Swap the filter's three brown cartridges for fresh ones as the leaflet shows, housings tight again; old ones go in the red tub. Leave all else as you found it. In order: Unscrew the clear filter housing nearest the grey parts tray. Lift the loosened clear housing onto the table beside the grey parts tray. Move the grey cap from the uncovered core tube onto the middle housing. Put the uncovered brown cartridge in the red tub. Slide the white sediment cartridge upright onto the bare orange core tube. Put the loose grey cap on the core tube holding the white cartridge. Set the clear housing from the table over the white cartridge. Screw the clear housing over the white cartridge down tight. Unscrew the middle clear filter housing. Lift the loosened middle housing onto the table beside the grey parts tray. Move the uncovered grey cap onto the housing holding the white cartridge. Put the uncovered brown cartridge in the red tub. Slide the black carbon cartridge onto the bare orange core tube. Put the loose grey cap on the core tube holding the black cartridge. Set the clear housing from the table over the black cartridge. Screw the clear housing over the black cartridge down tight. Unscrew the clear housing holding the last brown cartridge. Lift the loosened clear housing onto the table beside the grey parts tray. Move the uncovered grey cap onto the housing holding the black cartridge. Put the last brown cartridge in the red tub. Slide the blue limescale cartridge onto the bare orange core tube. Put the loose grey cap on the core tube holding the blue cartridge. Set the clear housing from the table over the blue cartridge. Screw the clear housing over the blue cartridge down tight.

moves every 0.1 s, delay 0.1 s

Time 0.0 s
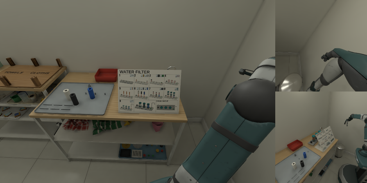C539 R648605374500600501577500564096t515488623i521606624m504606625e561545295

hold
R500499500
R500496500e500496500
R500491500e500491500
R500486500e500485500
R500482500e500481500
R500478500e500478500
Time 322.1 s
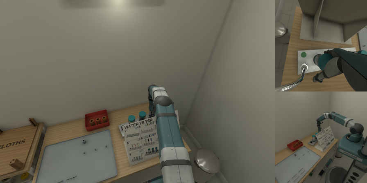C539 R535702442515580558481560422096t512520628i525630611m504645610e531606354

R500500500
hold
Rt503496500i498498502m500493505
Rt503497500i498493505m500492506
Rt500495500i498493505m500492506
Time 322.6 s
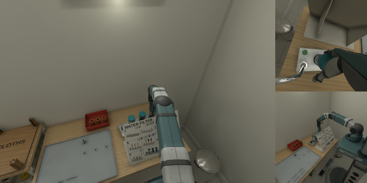C539 R535702442513580559483560422096t513519628i524629612m504641613e531606354

Rt498507500i499494504m500492505
Rt500517499i500500499
Rt501517499i499493504m500496502
Rt503516498m500497501
Rt502510498i498497502m500497501
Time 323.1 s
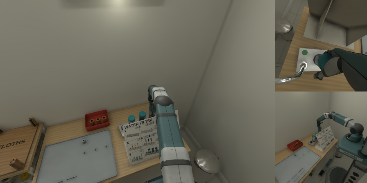C539 R535702442513580558483560422080t514532627i523624615m504631619e531606354

Rt501508498i498497502
Rt502509497
Rt503514495
Rt502514495i499493504m500498501
Ri499492505m500497501
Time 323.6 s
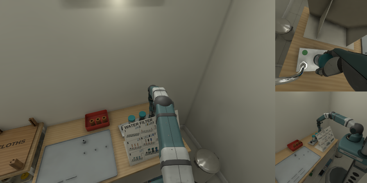C539 R535702442513580558483560422069t516543624i523625614m504629619e531606354

R500500500500503500500i499494504m500496502
R503500498501517500500m500495502
R506500497501534500500
R508500495501548500500
R509500493500557500500
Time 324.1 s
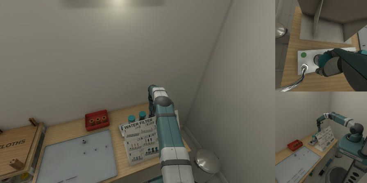C539 R537702441531580551459560431069t516543624i523625614m504628620e531608354

R508500491500561500500
R506501489501562500500
R503500488501562500500
R501500488500562500500
R499501489500561500500
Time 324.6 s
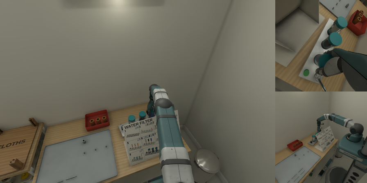C539 R541702433560580497420560503069t516543624i523625614m504629619e533611355

R497501489500562500500
R495501490500562500500
R493501492500563500500
R491501494500562500500
R490501495500563500500
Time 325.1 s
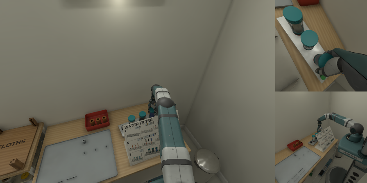C539 R537702427526580446466560572069t517543624i524625614m504629619e535607354

R490501498500563500500
R490500501499562500500
R491500503499562500500
R491501506500562500500
R493501508500563500500
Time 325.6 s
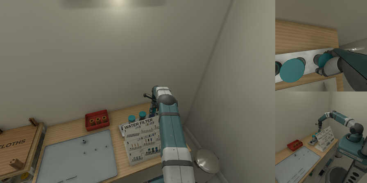C539 R529703427464580452548560564069t517543624i524625614m504628620e534601353

R495500509499563500500
R497500510499563501500
R499501511499563500500
R502501510500562500500
R504501510500562500500
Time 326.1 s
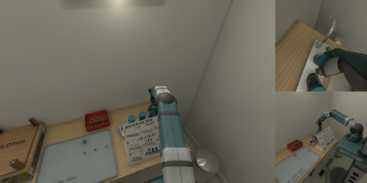C539 R525703435441580511579560487069t517543624i523625615m504628620e532600353

R507501509500562500500
R509501508500561500500
R509501506500553500500
R507501503500542500500
R504501502501525500500
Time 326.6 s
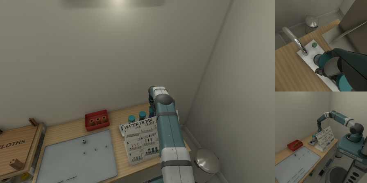C539 R530703441477580555530560426069t516543624i523624615m504628620e531604353

hold
R500500500
R500500500501500500500
Rt495489502i501504497m500507496
Rt491484503i502503498m500508496
Rt491484502i503503498m500508495
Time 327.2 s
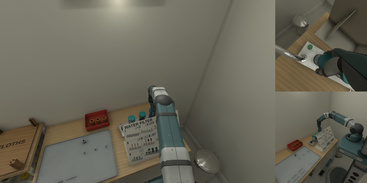C539 R531703442486580558519560422076t514538626i524626614m504631618e531604353

Rt496491501i503503498m500508495
Rt502500500i500503498
Rt504501500i499503497
Rt504499500i499503497m501503498
hold
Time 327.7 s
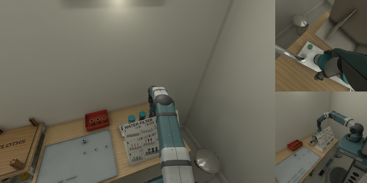C539 R531703442486580559519560423093t511527627i525629612m504641612e531603353

Rt501497501
Rt500497500m500502499
Rt500498500
Rt500501500m500502499
hold
R499500500500497500500t500499500
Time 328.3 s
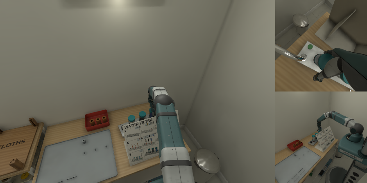C539 R531703442486580559519560423096t512524628i525628612m504645610e531603353

R497496498500483500500t499497500
R495493496500467500500t499496500
R494493493500452500500
R493496492500443500500
R493498491500439500500
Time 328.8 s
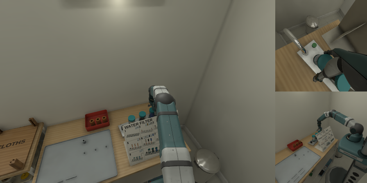C539 R528701439459580544555560442096t511521628i525628612m504646609e532599352

R494500490500438500500
R497500489500438500500
R500500488500438500500
R503500489500439500500
R505500490500438500500
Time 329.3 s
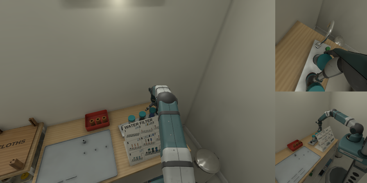C539 R526700431442580484577560522096t511520628i525628612m504646609e534599352

R507500491500438500500
R509500492500438500500
R510500494500438500500
R511500497500438500500
R511500499499438500500
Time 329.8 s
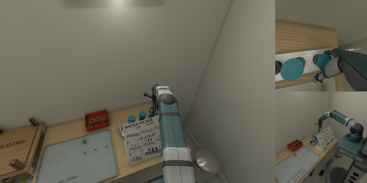C539 R532700426488580441516560579096t511520628i525629612m504646609e535604353

R511500502499438500500
R510500504500438500500
R509500506500438500500
R508500508500438500500
R506500510500438500500
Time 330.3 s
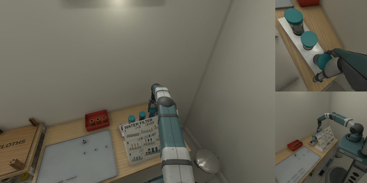C539 R539701429547580462438560550096t511520628i525629612m504646609e533609354

R504500510500438500500
R501500511500438500500
R498500511500438500500
R496500511500439500500
R494502510500438500500
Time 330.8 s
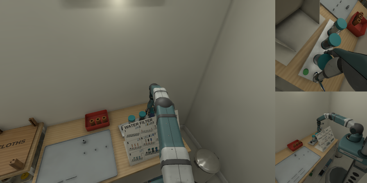C539 R540701437555580525427560467096t511520628i525629612m504646609e531608354

R493504509500440500500
R492506506500448500500
R493506505500458500500
R496503503500475500500
hold
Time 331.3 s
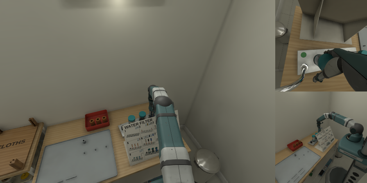C539 R535703442515580558481560422096t511520628i525629612m504646609e531606354

R500500500
hold
Rt505497500m500494505
Rt504497500i498494504m500492506
Rt500496500i497493505m500492506
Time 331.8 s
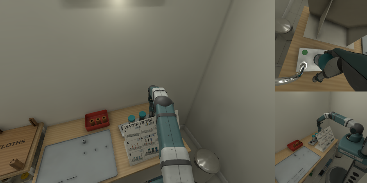C539 R535703442513580559483560422096t515518628i525627613m504640614e531606354

Rt498507500i499503498m500493505
Rt500517499i500503498m500494504
Rt501518498i499494504m500496502
Rt502515498
Rt501510498m500498500
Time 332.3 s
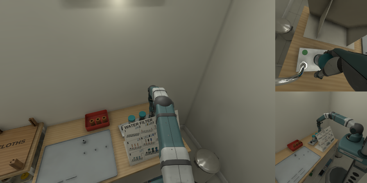C539 R535703442513580559483560422078t514535626i523624615m504632619e531606354

Rt501506499m500498501
Rt501506498m500497501
Rt503511497
Rt503513496
Rt502512496
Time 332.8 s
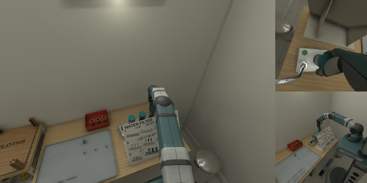C539 R535703442513580558483560422071t516541625i523625615m504629620e531606354

R501500500500503500500t501511496i499495503m499498501
R503500499500517500500m499497501
R506500497500534500500
R508500494501548500500
R509500492501557500500
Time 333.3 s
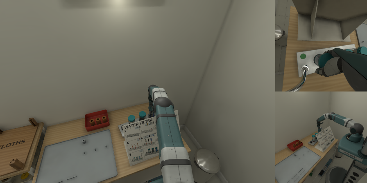C539 R538703440535580548453560435069t516543624i523625614m504629619e531609354

R508500490500561500500
R506500489500562500500
R503500488501562500500
R501500488501562500500
R498500488500562500500
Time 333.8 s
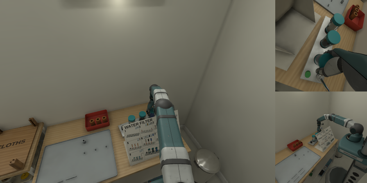C539 R541703432560580491421560512069t516543624i523626614m503630619e533612355

R496500489500561500500t500509497m501498502
R493500490500562500500t498509497m501497502
R492500492500562500500t497509496m502495503
R491500494500563500500t497509497i499496503m501494504
R490500497500563500500m500493504
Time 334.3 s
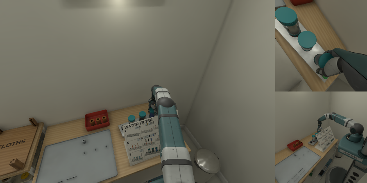C539 R536703426520580443474560576069t514544624i525626614m505630619e535607354

R490500499500562500500t498509497i497496503m499492504
R490500501500562500500
R491500504499562500500
R492500506499563501500
R494500508499563501500
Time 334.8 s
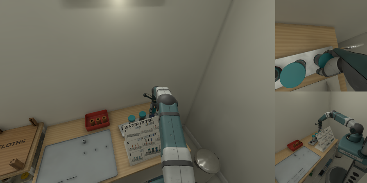C539 R528703428459580457555560559069t513543624i524625614m504629620e534602353

R496500509499563501500t500510497m500500499
R499500510499563501500m500501498
R501500511499563500500
R503500510500562500500t499511496m500499500
R505501510500562500500
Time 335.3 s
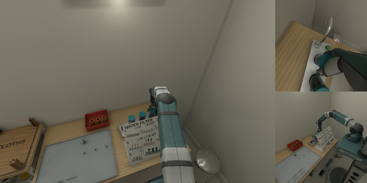C539 R525703436442580517577560479070t513542625i524625614m504630618e532600353

R508501508500563500500m500498502
R509500507499561500500
R509501504500553500500
R508501502500542500500
R505500500500525500500
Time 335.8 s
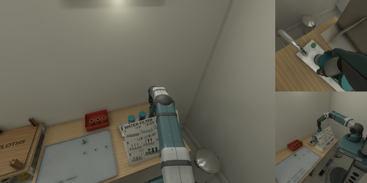C539 R531703442481580557526560424070t512543624i523626614m504630619e531604353

hold
R500500499501502500500
hold
hold
Rt499490502i501504497m500507496
Rt498484503i502503498m500508495
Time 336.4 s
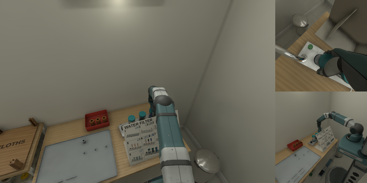C539 R532703442486580558518560422070t512543624i523626614m504630619e531605353

Rt499482503i503503498m500508495
Rt500493501i501503498m500507495
Rt503505499i500503497
Rt503505500m500504498
Ri500503498
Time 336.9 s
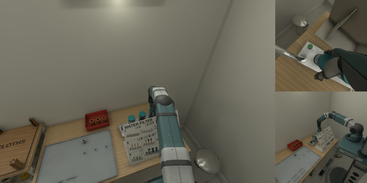C539 R531704442486580559519560422090t512531627i525630611m504642612e531604354

Rt500498500m500502498
Rt499494500m501502498
Ri500503498
Rt499494501i500503498m500501500
Ri500503497
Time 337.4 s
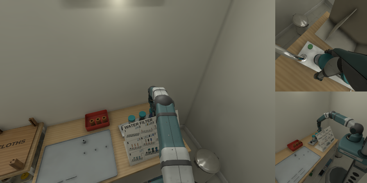C539 R531703442486580559519560423096t512526627i525634608m504645609e531604354

R499500499500497500500t500497500
R498497498500485500500t500497500i501503497
R495493496500471500500t499497500i501503497
R494493495500458500500i501503497
R493495493500449500500t500498500i500503497
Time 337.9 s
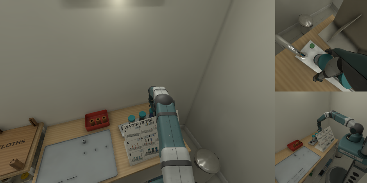C539 R529702441470580553539560431096t512521628i526638603m504645610e531600353

R494498492500444500500t500499500i500503497
R495499491500443500500i500502497
R497500490500443500500i500502497
R498499490500443500500i500503497
R501500490500444500500i500503497
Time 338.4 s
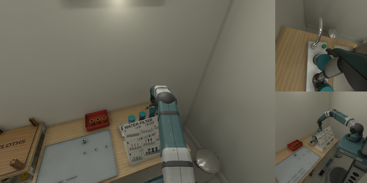C539 R526701434440580504580560494096t511520628i526640601m504645610e533599352

R503500490500444500500
R505501490500443500500i500502497
R506501491500443500500i500502498
R507503493500444500500i500500499
R508505494500445500500i500498502
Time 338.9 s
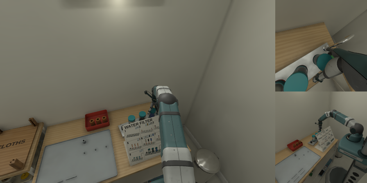C539 R529701427464580452548560564096t511519628i526644597m504645610e534602353

R508506495500453500500
R507504497500463500500t501500500
R505503498500479500500
hold
Rt501500500
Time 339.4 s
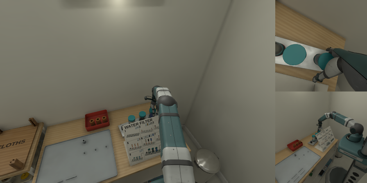C539 R534704425500580440500560580096t512519628i526642599m504645610e535605354

hold
Rt501498500i499497503m500495504
Ri498498503m500492506
Rt501497500i498498503m500492506
Rt502507500i499498503m500493504
Rt503518499i499495505m500495503
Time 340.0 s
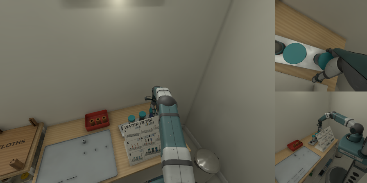C539 R534704425500580440500560580096t514517628i524639602m504637616e535605354

Ri500494505m500496502
Rt502514498i500495505m500496502
Rt500508499i500496504
Rt498504499m500497501
Ri499494505m500497501
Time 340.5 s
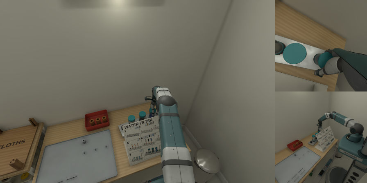C539 R534704425500580440500560580078t516538626i524632609m504631619e535605354

Rt500502499i499493505
Rt501505498i499493505m500498501
Rt502510497i499493505m500497501
R499499498500502500500t503515495i499493505m500498501
R497499499500514500500t503516494i499495503
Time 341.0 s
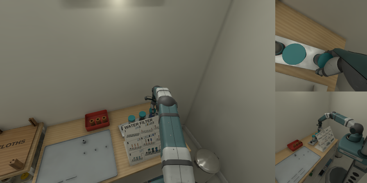C539 R533704425500580440501560580070t516542625i523626614m504628620e535606354

R494500500500529500500
R492500502500544500500m501498501
R490500504500552500500t501511496
R491500506500556500500
R492499508500556500500
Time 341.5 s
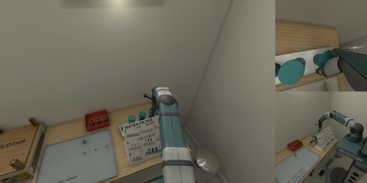C539 R528704427463580453549560563070t516542625i524626613m504628620e534602353

R494499509500557500500
R496499510500556500500
R498499511500557500500
R501499512500556500500
R503499511500556500500
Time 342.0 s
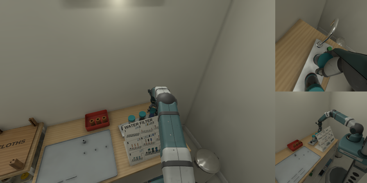C539 R525704434440580506580560493070t516542625i524626614m504628620e532600353

R505499510500557500500
R507500508499557500500
R508501506499556500500
R507502504499549500500i495496502m498498501
R505503502499538500500m497498501
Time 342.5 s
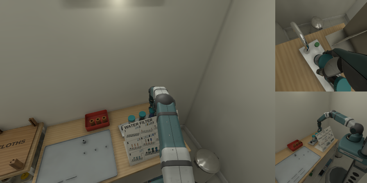C539 R530703441470580553539561431067t513544624i528623616m506630619e531603353

R502503500500523500500t505511496i496499500m495496502
R500503500500510500500t507511497m496495503
Rt507510497i494500500m498495503
Rm501494503
Rt497489503i501504497m500507496
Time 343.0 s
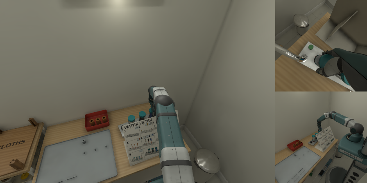C539 R532703442485580558520560423066t515545624i529622616m502629620e531604354

Rt493484503i502503498m499508495
Rt491484502i503503498m499508495
Rt495490501i503503498m499508495
Rt501500500i501503498m500505497
R501500500t504505500i499503498m500504498
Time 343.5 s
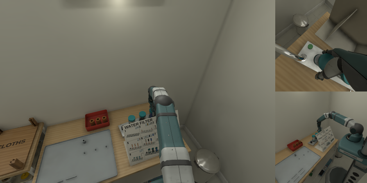C539 R531704442485580558519560422090t508527627i533625614m501640613e531604354

Ri497503498m500503498
Ri497503498m500503498
Rt501497500i497503497m502502498
Rt500494501i497503498m502502499
Rt500494501i497503497m502501499
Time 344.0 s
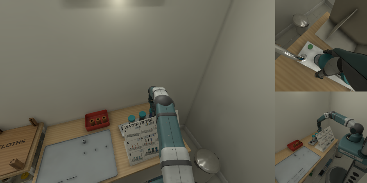C539 R532704442486580558519560422090t512531627i529629612m502644610e531604354

Rt500494500i497503497
Rt500494500i498503497
R499500500i499503497
Rm501500500
hold
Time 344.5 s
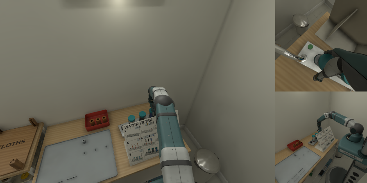C539 R531704442486580558519560422096t512522628i525629611m503645610e531604354

R499500499t500499500
hold
hold
hold
R500488501t501509499i501509492
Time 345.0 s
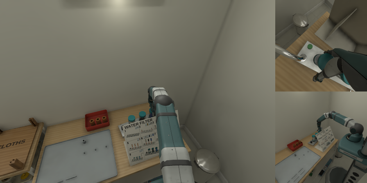C539 R531704442486580558519560422096t512521628i525629611m504645610e531604354

R500474500
R500457500i501509492
R500446499i501507492
R500437500
R501434499
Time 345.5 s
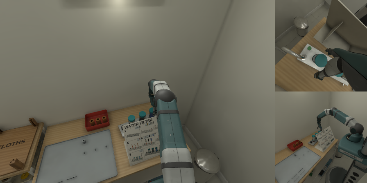C539 R531682441486580558519560422096t513530627i526640600m504645610e531590350

R506433495500501500500t500499501i500501499
R512435488500502500500
R520441477500504500500t500501500
R527448468500505500500t501503499
R532456463499506500500
